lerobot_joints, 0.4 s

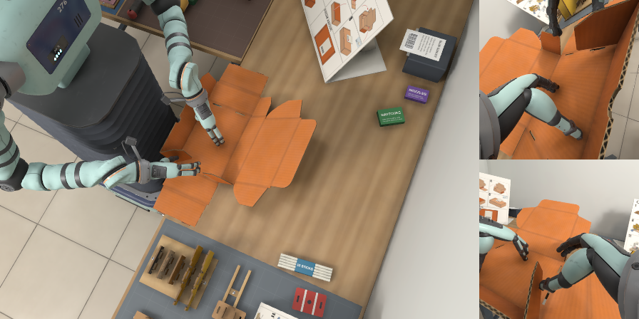R joints -5 20 -21 116 41 -41 37, 398 -94 67, 19 64 -74, 97 1 26, 63, tips 13 0 104, 18 76 106, 3 75 105. L joints 18 18 -42 107 30 -79 45, 397 35 14, 1 0 -100, -87 50 -1, 81, tips 13 11 103, 18 -88 105, 4 -90 105. Torso joints 264. Base. Camera 808 -355 1212, -23 27 -94, 90 43 -9
{"right_j1.pos": -4.9, "right_j2.pos": 20.1, "right_j3.pos": -20.8, "right_j4.pos": 115.6, "right_j5.pos": 40.8, "right_j6.pos": -40.6, "right_j7.pos": 36.6, "right_grip.pos": 78, "right_thumb_x.pos": 13.1, "right_thumb_y.pos": 0.2, "right_thumb_z.pos": 104.3, "right_index_x.pos": 17.7, "right_index_y.pos": 75.7, "right_index_z.pos": 105.5, "right_middle_x.pos": 3.3, "right_middle_y.pos": 75.3, "right_middle_z.pos": 104.9, "left_j1.pos": 17.7, "left_j2.pos": 18.2, "left_j3.pos": -42.2, "left_j4.pos": 106.8, "left_j5.pos": 30.2, "left_j6.pos": -79.2, "left_j7.pos": 45.1, "left_grip.pos": 100, "left_thumb_x.pos": 12.6, "left_thumb_y.pos": 10.7, "left_thumb_z.pos": 103.2, "left_index_x.pos": 17.6, "left_index_y.pos": -88.1, "left_index_z.pos": 104.6, "left_middle_x.pos": 3.7, "left_middle_y.pos": -89.6, "left_middle_z.pos": 104.9, "t1.pos": 264.1, "forward.pos": 0.0, "left.pos": 0.0, "turn_left.pos": 0.0}

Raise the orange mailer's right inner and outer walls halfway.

{"right_j1.pos": -12.5, "right_j2.pos": 24.0, "right_j3.pos": -18.9, "right_j4.pos": 118.9, "right_j5.pos": 33.2, "right_j6.pos": -26.1, "right_j7.pos": 25.1, "right_grip.pos": 75, "right_thumb_x.pos": 13.1, "right_thumb_y.pos": 2.3, "right_thumb_z.pos": 104.3, "right_index_x.pos": 17.6, "right_index_y.pos": 76.0, "right_index_z.pos": 105.2, "right_middle_x.pos": 3.4, "right_middle_y.pos": 75.5, "right_middle_z.pos": 105.0, "left_j1.pos": 18.1, "left_j2.pos": 18.0, "left_j3.pos": -42.3, "left_j4.pos": 105.7, "left_j5.pos": 31.1, "left_j6.pos": -79.7, "left_j7.pos": 45.0, "left_grip.pos": 100, "left_thumb_x.pos": 12.5, "left_thumb_y.pos": 10.9, "left_thumb_z.pos": 103.3, "left_index_x.pos": 17.8, "left_index_y.pos": -89.0, "left_index_z.pos": 104.3, "left_middle_x.pos": 4.8, "left_middle_y.pos": -85.5, "left_middle_z.pos": 106.5, "t1.pos": 263.7, "forward.pos": 0.0, "left.pos": 0.1, "turn_left.pos": 0.0}
